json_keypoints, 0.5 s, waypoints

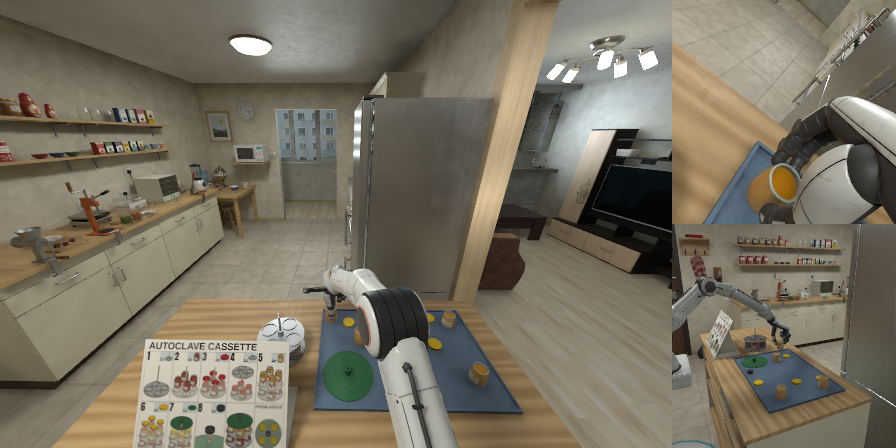R 823 178 95, 1 0 -100, 100 5 0, 45, tips 22 34 176, 34 101 178, 9 101 178, -14 58 86, -30 57 77. Base. Camera 36 157 819, 93 0 -37, 0 -100 0
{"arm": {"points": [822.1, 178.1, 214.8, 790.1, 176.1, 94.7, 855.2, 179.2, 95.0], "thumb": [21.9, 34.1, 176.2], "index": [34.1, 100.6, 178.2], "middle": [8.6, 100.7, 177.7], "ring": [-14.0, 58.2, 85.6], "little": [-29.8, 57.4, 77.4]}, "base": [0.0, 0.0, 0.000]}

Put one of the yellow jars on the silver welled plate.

{"arm": {"points": [816.5, 261.7, 282.7, 792.5, 257.7, 162.6, 842.2, 264.4, 162.8], "thumb": [23.5, 58.4, 169.8], "index": [32.6, 87.7, 174.9], "middle": [8.7, 88.7, 173.7], "ring": [-14.4, 60.4, 79.9], "little": [-30.5, 59.1, 72.2]}, "base": [0.1, 0.0, 0.000]}
